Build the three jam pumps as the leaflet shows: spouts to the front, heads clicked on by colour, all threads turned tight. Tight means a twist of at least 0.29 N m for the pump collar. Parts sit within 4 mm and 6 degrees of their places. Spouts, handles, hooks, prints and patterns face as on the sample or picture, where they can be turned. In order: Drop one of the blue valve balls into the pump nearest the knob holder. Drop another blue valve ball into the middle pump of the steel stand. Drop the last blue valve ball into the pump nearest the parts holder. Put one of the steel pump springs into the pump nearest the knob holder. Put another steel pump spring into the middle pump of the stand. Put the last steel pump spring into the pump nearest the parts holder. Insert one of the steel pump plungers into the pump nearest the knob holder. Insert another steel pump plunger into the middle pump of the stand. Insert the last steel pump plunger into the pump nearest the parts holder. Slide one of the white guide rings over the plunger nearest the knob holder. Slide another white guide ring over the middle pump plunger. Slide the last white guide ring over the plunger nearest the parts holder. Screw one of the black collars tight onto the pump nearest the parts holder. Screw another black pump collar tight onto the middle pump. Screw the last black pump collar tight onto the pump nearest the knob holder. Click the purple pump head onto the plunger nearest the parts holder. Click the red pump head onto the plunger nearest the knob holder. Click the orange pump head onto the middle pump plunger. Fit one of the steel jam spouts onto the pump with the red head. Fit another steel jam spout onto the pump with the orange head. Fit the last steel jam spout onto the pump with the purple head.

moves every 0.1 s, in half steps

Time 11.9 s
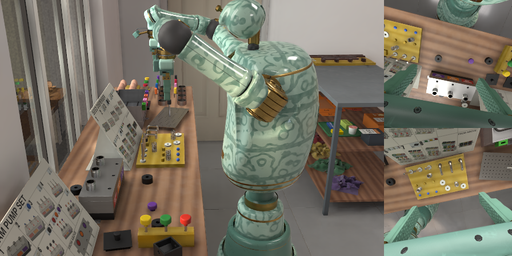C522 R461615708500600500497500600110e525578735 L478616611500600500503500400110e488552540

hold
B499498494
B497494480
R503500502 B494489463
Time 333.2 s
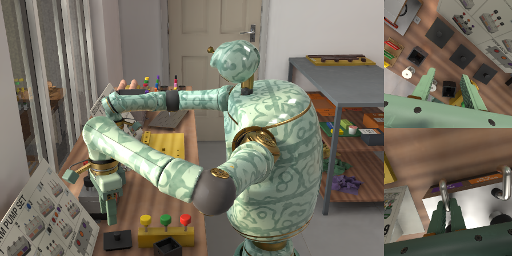C522 R429680616500600501502501400010e479638665 L449650472501600500454500589047e510611438

R500528500
R500530500
hold
R500518500
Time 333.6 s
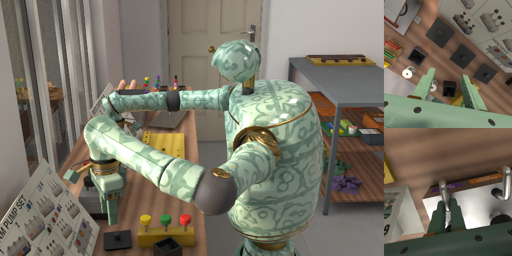C522 R429680616499600501502501400010e479638665 L450650472501600500454500589047e510611438

R500508500
R500506500
hold
hold
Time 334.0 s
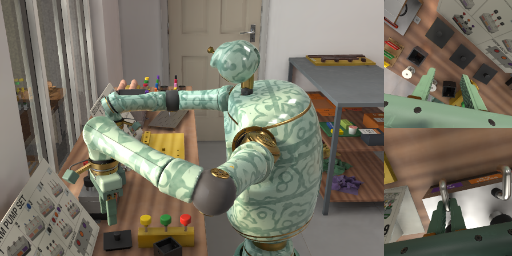C522 R429680616500600501502501400010e479638665 L449650472501600500454500589047e510611438

hold
R500506500500500500514
hold
hold
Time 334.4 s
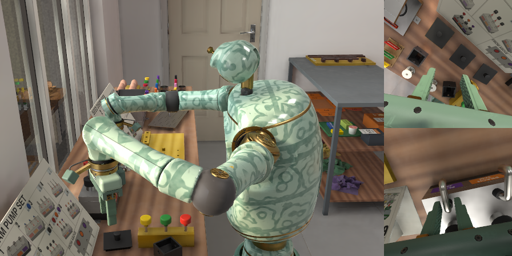C522 R428681616500600501502501400024e479638665 L449650472501600500454500589047e510611438

hold
R503496500
R503486500
R502472501
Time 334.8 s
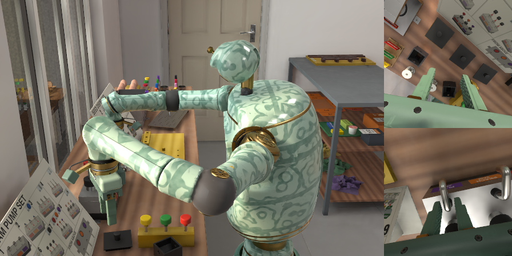C522 R429679616500600501502501400024e479638665 L449650472501600500454500589047e510611438

R502460501
R508454503500500500540
R528454513500500500540
R549456521500500500536
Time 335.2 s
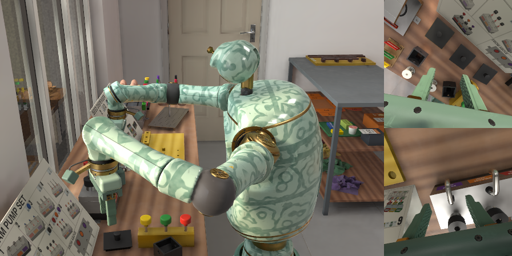C522 R433670618499600501502501400078e480631668 L449650472501600500454500589047e510611438

R567460530
R579466534
R585470536
R587474537
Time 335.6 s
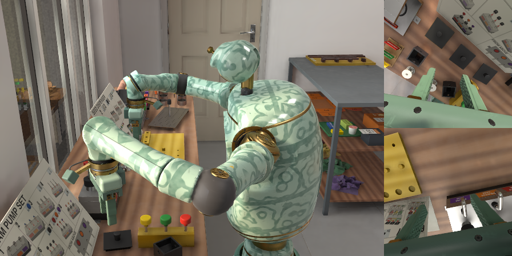C522 R450662625498600501502501400081e489625680 L449650472501600500454500589047e510611438

R585478536
R578482533
R559486524
R536492515
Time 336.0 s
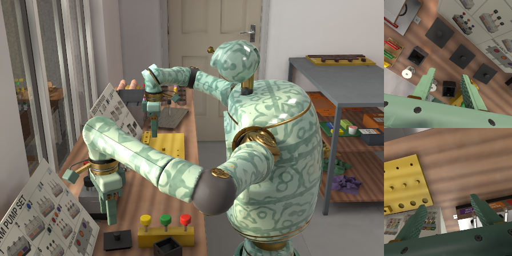C522 R464658631498600500502500400081e499621690 L449650472501600500454500589047e510611438

R517496508
hold
hold
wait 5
R503500500
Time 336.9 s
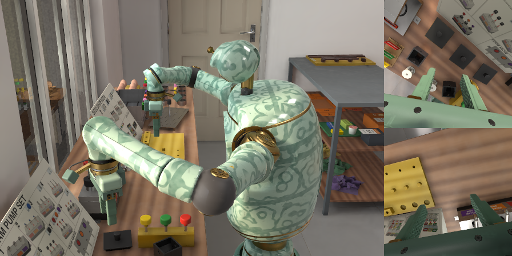C522 R465658631499600500502500400081e501621692 L449650472501600500454500589047e510611438

hold
hold
hold
hold
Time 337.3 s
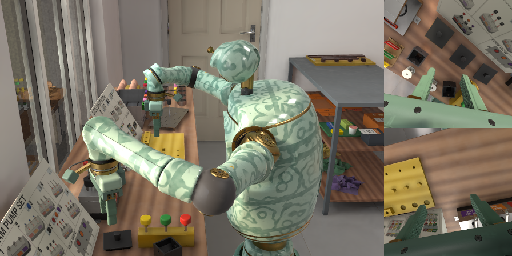C522 R466658631499600500502500400081e501621692 L449650472501600500454500589047e510611438

hold
hold
hold
hold
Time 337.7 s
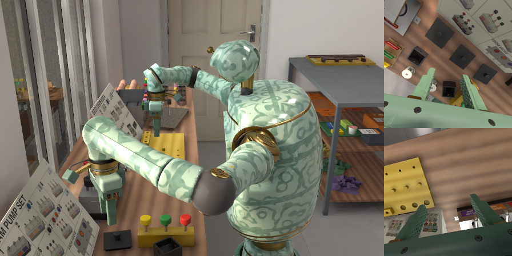C522 R466658631499600500502500400081e501621692 L449650472501600500454500589047e510611438

done
